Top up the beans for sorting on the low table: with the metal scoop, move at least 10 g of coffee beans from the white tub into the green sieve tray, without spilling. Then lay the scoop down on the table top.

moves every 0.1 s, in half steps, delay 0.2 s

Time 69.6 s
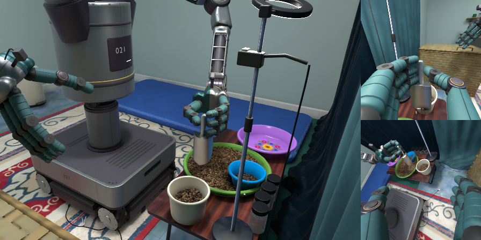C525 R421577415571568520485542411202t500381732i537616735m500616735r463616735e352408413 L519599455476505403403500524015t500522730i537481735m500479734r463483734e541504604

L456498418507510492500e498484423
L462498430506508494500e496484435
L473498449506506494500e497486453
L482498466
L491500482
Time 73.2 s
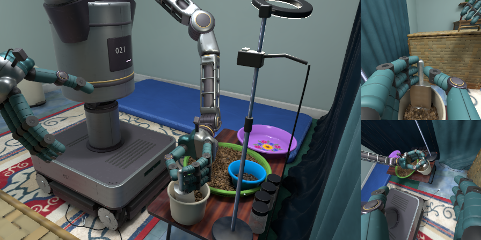C525 R421577415571568520485542411202t500381732i537616735m500616735r463616735e352408413 L501632423466511407406506535015t500522730i537481735m500479734r463482735e520530565

L496504492516500491500
L496504494516500491500
L497504495518500491500
L495506496518502491500
L497506497518502489500
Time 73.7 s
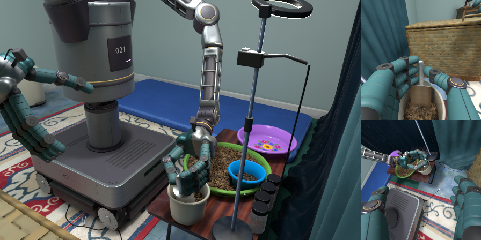C525 R421577415571568520485542411202t500381732i537616735m500616735r463616735e352408413 L500634421468526409407509535015t500522730i537481735m500479734r463482735e526522565

L497508497516502489500
L497506497516500491500
L495506496518500491500
L496504494518500489500
L494502492518502489500e509470486
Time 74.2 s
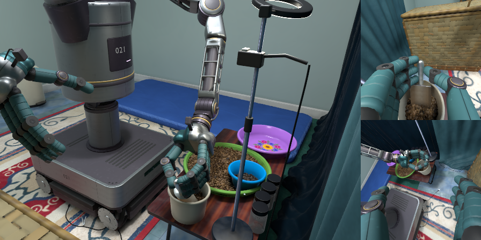C525 R421577415571568520485542411202t500381732i537616735m500616735r463616735e352408413 L500637420471542414408511537015t500522730i537482735m500479734r463482735e530513563

L494496487518502489500
L491494484518502489500
L489492484520500490500
L487492483520500490500
L489492484518500489500
